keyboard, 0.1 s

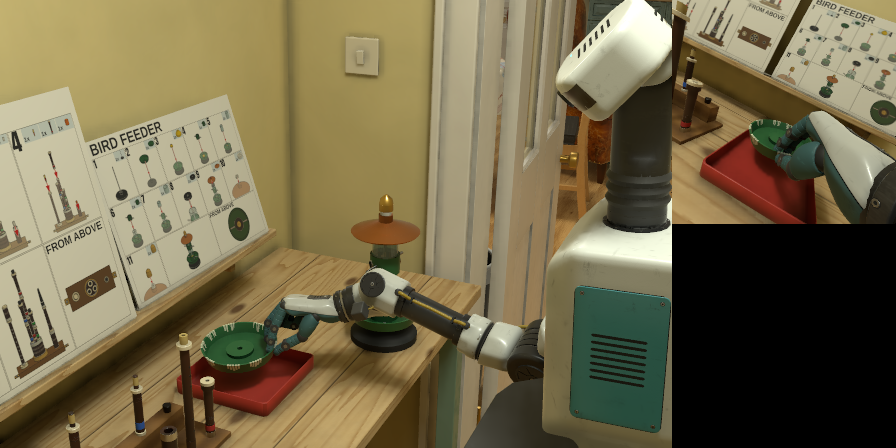R -112 783 1399, -57 81 -12, -81 -52 27, 0, tips 15 41 123, 24 52 126, 6 53 125, -10 43 56, -22 41 51. Base. Camera 1623, 0 36 93, 100 0 0

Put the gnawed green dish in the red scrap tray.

> f4
